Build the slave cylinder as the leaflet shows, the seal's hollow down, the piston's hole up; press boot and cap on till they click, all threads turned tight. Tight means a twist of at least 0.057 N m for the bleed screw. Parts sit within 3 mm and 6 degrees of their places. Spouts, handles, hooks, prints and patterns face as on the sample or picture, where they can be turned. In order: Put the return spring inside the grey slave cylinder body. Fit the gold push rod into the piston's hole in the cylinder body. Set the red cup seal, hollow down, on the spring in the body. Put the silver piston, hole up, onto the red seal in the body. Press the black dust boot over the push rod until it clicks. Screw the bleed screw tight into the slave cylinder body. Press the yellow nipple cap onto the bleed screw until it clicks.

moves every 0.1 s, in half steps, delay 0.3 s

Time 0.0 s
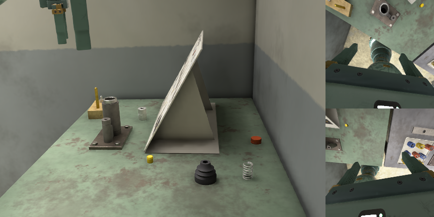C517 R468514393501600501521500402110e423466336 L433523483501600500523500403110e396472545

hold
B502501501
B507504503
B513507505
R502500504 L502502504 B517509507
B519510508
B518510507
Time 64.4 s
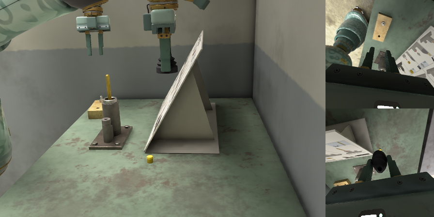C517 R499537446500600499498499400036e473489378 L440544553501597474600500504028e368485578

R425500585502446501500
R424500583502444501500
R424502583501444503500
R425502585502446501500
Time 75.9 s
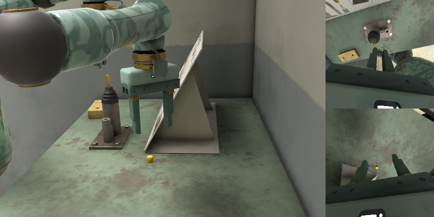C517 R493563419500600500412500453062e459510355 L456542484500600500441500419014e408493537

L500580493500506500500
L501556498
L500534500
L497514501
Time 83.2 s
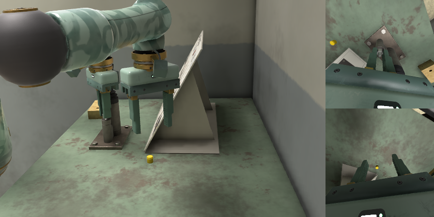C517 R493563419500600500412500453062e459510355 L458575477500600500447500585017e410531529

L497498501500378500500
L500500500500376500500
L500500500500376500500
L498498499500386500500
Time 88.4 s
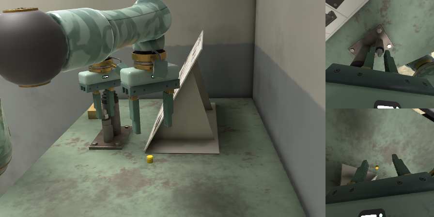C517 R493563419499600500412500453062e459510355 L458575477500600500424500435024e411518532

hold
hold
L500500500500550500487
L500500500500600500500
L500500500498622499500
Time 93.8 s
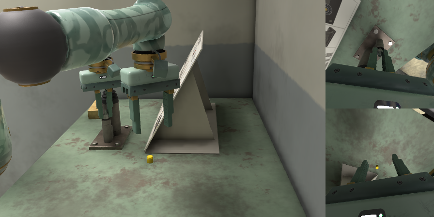C517 R493563419500600500412500453062e459510355 L458575477500600500403500476014e411522531

L498498499498616499500
L498498499500580500500
L498498499500530500510
L498498499500462500500
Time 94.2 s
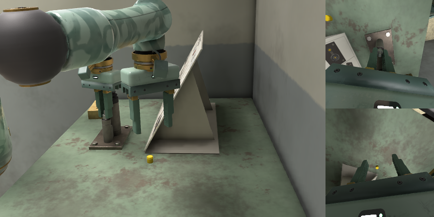C517 R493563419499600500412500453062e459510355 L458575477500600500421500561014e410529530

L498498499500408500500
L499500502500382500500
L499500502500378500500
L499500502500378500500e504470508
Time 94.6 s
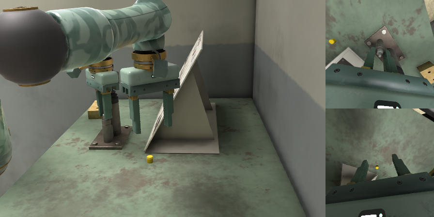C517 R493563419500600500412500453062e459510355 L458575476500600500438500578024e410530529

L500498500500376500500
L500498500500376500500
L500498500500384500500
L497500501500422500500
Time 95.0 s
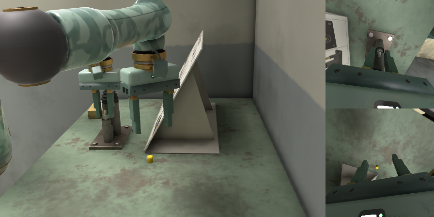C517 R493563419500600500412500453062e459510355 L458575477500600500400500502024e411524531

L497500501499470502487
L500498500499536502500
L500498500500592500500e497534498
L500498500500618500500
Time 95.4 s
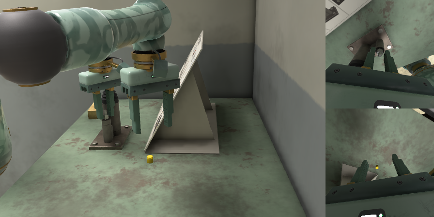C517 R493563419500600500412500453062e459510355 L458575477501600501427501432024e411517532

L498498499500624500500
L498498499498624499500
L498498499498624499500
L498498499498624499500
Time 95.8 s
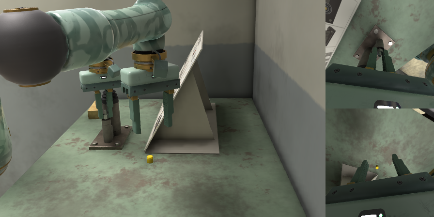C517 R493563419499600500412500453062e459510355 L458575477500600500403500475015e411522531

L498498499498616499500
L498498499498580499500
L498498499498530499510e498512496
L498498499500464500509
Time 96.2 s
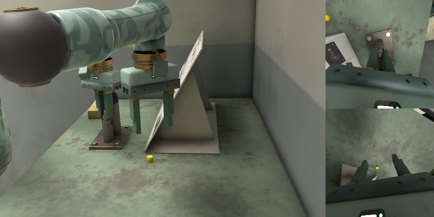C517 R493563419499600500412500453062e459510355 L458575477500600500421500561015e410528530

L498498499500408500500
L500500500500382500500
L499500502500378500500e503474509
L499498502500376500500
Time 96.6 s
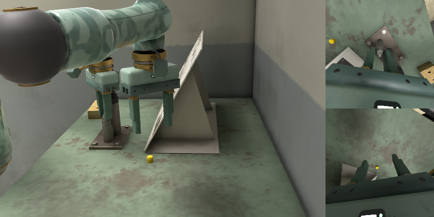C517 R493563419500600500412500453062e459510355 L458575477500600500438500578024e410530529

L497498501500376500500
L500498500500378500500
L500500500500386500500
L500500500500420500500
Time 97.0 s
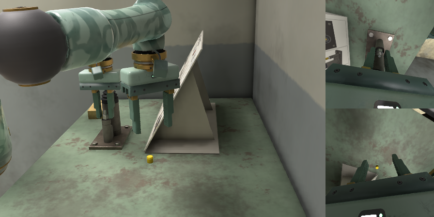C517 R493563419500600500412500453062e459510355 L458575477500600500400500502024e411524531

L497498501500460500500
L498498499
hold
hold
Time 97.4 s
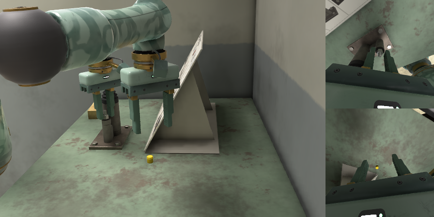C517 R493563419500600500412500453062e459510355 L458575477501600501427501432024e411517531

hold
L499498502500550500487
L499498502500600500500
L498500499500620500500
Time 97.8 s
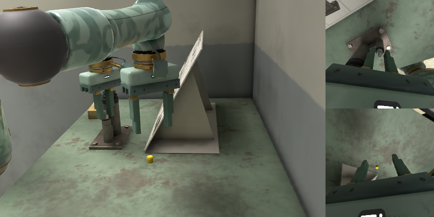C517 R493563419500600500412500453062e459510355 L458575476500600500431501428024e411517531

L498500499500622500500e493544495
L498500499500622500500
L498500499500622500500
L498500499500624500500
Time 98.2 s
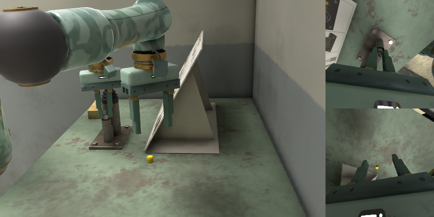C517 R493563419500600500412500453062e459510355 L458575477500600501401500487015e411521531

L498500499500616500500
L498500499500580500500
L498500499499530502510
L498500499499464502508
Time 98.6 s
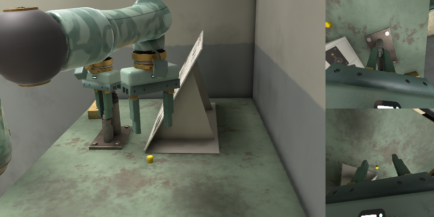C517 R493563419500600500412500453062e459510355 L458575477500600501428500569015e410529530

L498500499500408500500
L499498502500382500500e503474509
L499498502500378500500
L499500502500376500500
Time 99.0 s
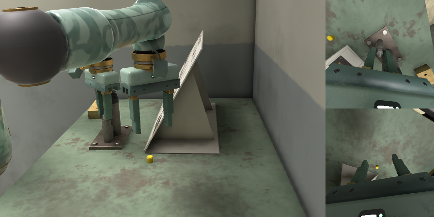C517 R493563419500600500412500453062e459510355 L458575476500600500431500572023e410530529

L500500500500376500500
L500498500500378500500
L499498502500384500500
L497498501499420502500
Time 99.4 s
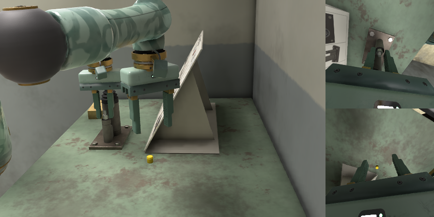C517 R493563419500600500412500453062e459509355 L458575477501600500400501491023e410524531

L500498500499470502488
L500500500500538500500
L500500500500592500500
L500500500500618500500e495540497
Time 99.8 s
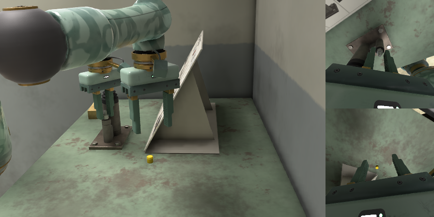C517 R493563419500600500412500453062e459509355 L458575477500600500429500430023e411517532

L498500499498624499500
L498500499498624499500
L498498499500624500500
L498498499500624500500
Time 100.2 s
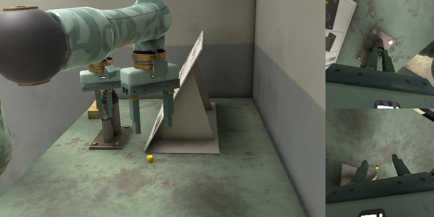C517 R493563419500600500412500453062e459510355 L458575477500600500401500487014e411522531

L498498499498616499500
L498498499498578499500
L498498499498530499510
L498498499500464500500e501498503
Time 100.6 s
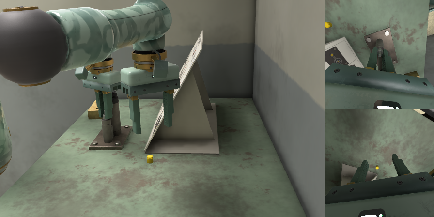C517 R493563419499600500412500453062e459510355 L458575477500600500428500569014e410528530

L498498499500408500500
L498500499500382500500
L499500502500378500500
L499500502500376500500
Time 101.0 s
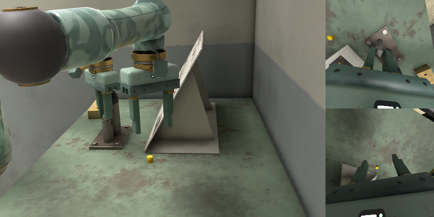C517 R493563419500600500412500453062e459510355 L458575477500600500431500572024e410531529

L499500502500376500500
L499498502500378500500e503472502
L500498500499384502500
L498500499499420502500
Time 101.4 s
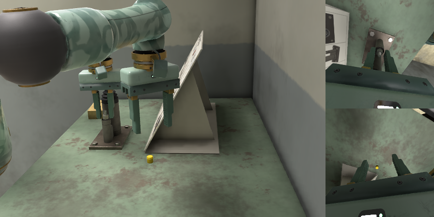C517 R493563419500600500412500453062e459510355 L458576477501600500400501491024e411524531

L498500499500462500500
L500498500500488500500
hold
hold
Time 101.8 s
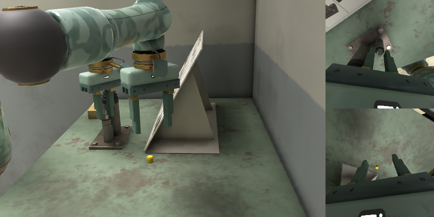C517 R493563419500600500412500453062e459509355 L458576477500600500429500430024e411518532

L497500501
hold
L498500499500508500487
L500498500500550500500
L500498500500594500500
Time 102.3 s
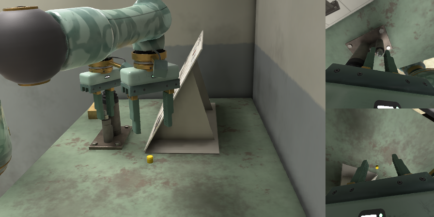C517 R493563419500600500412500453062e459510355 L458575477500600500431500428024e411518532

L500498500500618500500
L498498499500622500500
L498498499498624499500
L498498499498624499500
